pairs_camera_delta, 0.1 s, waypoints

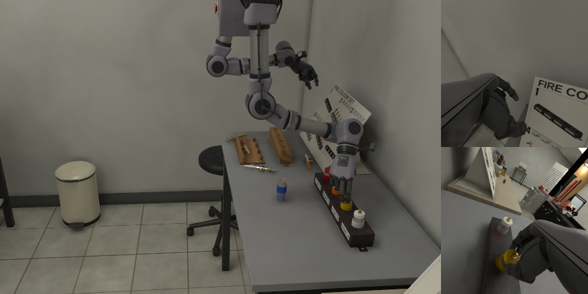R 417 163 1426, 5 93 36, -39 35 -85, 23, tips 13 27 124, 22 66 125, 5 64 125, -12 43 55, -28 40 51. L 431 -290 2022, 37 92 12, -58 33 -74, 28, tips 15 -17 125, 23 -76 126, 5 -43 74, -11 -40 66, -27 -38 59. Base. Camera 826, 1 -91 -42

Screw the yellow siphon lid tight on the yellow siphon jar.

R: position x=+0 y=+1 z=+6 rotation rx=+0.4 ry=+15.1 rz=+7.4 grip=-14 thumb thumb_x=+7 thumb_y=+32 thumb_z=-13 index index_x=-1 index_y=-16 index_z=-5 middle middle_x=+0 middle_y=-16 middle_z=-7 ring ring_x=+0 ring_y=-1 ring_z=+0 little little_x=+0 little_y=-1 little_z=+0 | L: position x=-1 y=+0 z=+1 rotation rx=+0.3 ry=+0.3 rz=+0.3 grip=+1 thumb thumb_x=+0 thumb_y=+0 thumb_z=+0 index index_x=+0 index_y=+0 index_z=+0 middle middle_x=+0 middle_y=-1 middle_z=-1 ring ring_x=+0 ring_y=+0 ring_z=+0 little little_x=+0 little_y=+0 little_z=+0 | base forward=+0 left=+0 turn_left=+0.0
